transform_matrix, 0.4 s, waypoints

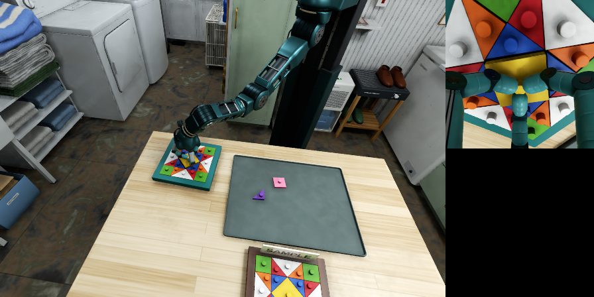R 675 -59 33, 0 0 -100, -63 77 0, 8, tips 0 -12 136, 11 6 136, -11 7 136. Base. Camera 1004 448 732, -49 -48 -73, -72 69 4
matrix: -0.775 -0.632 0.004 0.675 -0.632 0.775 -0.001 -0.059 -0.002 -0.003 -1.000 0.033; gripper: 0.008; thumb: 0.000 -0.012 0.136; index: 0.011 0.006 0.136; middle: -0.011 0.007 0.136
base: 0.000 0.000 0.000

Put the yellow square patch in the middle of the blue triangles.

matrix: -0.775 -0.632 0.004 0.675 -0.632 0.775 -0.001 -0.060 -0.003 -0.003 -1.000 0.027; gripper: 0.000; thumb: 0.000 -0.004 0.130; index: -0.002 -0.001 0.126; middle: 0.002 -0.001 0.125
